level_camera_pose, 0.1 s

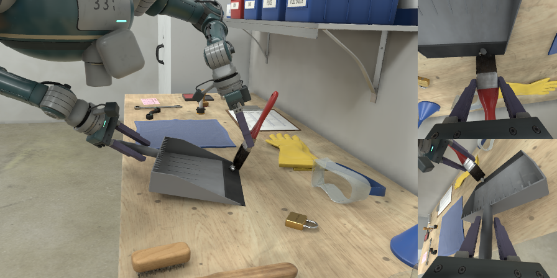R -153 317 845, 66 60 44, -16 70 -70, 30. L 111 301 909, 38 93 2, -5 0 100, 50. Camera 399, 1 32 95, 100 -3 0
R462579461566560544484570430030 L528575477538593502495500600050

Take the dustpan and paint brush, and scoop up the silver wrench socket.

R462579461567559544485570430000 L521575477534594502495500600041
